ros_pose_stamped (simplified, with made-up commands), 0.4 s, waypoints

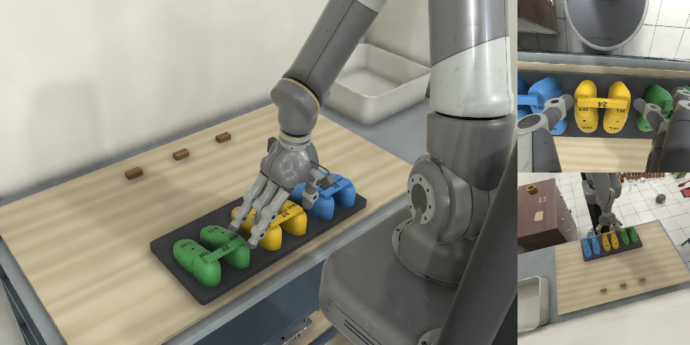R 394 -1 96, 3 1 -100, -1 100 1, 107, tips 0 -66 176, 30 116 164, 0 64 178, -30 113 167. Base. Camera -168 576 781, 60 -54 -59, -64 -76 3
pose: {position: {x: 0.3936, y: -0.0013, z: 0.0959}, orientation: {x: -0.003, y: 1.000, z: 0.007, w: 0.013}}
gripper: {position: 0.1071}
thumb: {thumb_x: 0.0000, thumb_y: -0.0664, thumb_z: 0.1763}
index: {index_x: 0.0303, index_y: 0.1160, index_z: 0.1640}
middle: {middle_x: 0.0000, middle_y: 0.0640, middle_z: 0.1781}
ring: {ring_x: -0.0303, ring_y: 0.1125, ring_z: 0.1671}
base: {forward: 0.0000, left: 0.0000, turn_left: 0.000}

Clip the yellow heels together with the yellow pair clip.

pose: {position: {x: 0.3928, y: -0.0007, z: 0.1053}, orientation: {x: -0.003, y: 1.000, z: 0.006, w: 0.013}}
gripper: {position: 0.1078}
thumb: {thumb_x: 0.0000, thumb_y: -0.0663, thumb_z: 0.1755}
index: {index_x: 0.0303, index_y: 0.1238, index_z: 0.1578}
middle: {middle_x: 0.0000, middle_y: 0.0642, middle_z: 0.1781}
ring: {ring_x: -0.0303, ring_y: 0.1223, ring_z: 0.1595}
base: {forward: -0.0002, left: 0.0000, turn_left: 0.000}
